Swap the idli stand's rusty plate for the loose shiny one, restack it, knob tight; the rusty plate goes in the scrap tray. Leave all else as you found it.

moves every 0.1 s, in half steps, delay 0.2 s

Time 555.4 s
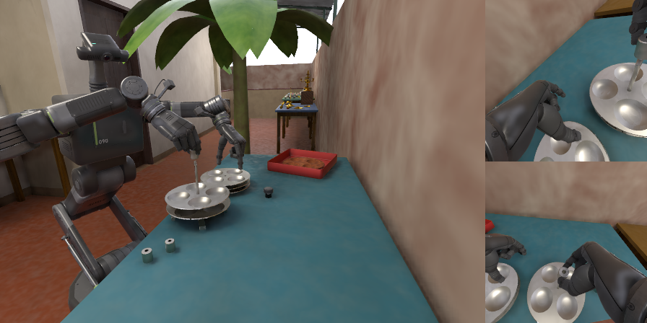C517 R463547435526591534580500439008t515530624i515562625m507545563r490543556l478542551e362526400 L487567467487598484421500561056t515502625i515405626m506456574r490460566l479460559e474529569

R497506500
R497508500
R498510501
R497508500
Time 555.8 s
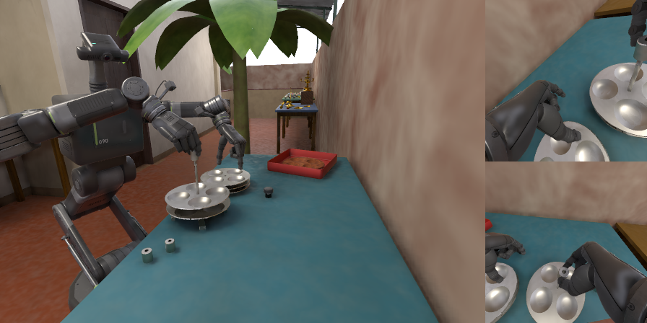C517 R463548435525591533579500439008t515530624i515562625m507545563r490543556l478542551e362526400 L487567467487598484421500561056t515502625i515405626m506456574r490460566l479460559e474529569

R498506501
hold
hold
hold
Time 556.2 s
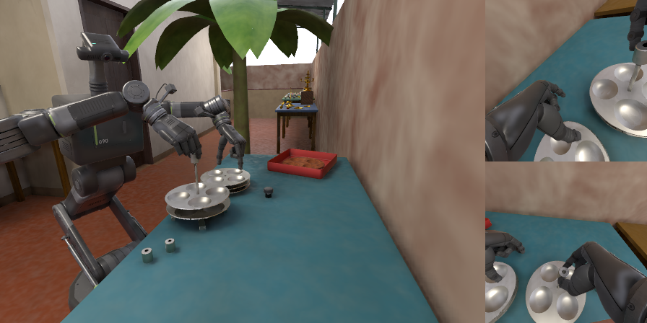C517 R463550435525591533579500439008t515530624i515562625m507545563r490543556l478542551e362527400 L487567467487598484421499561056t515502625i515405626m506456574r490460566l479460559e474529569

R496516501 L504500515500502500500
R496536501 L512506531500506500500
R497564500 L521512557500510500500
R498584501 L527516575500514500500
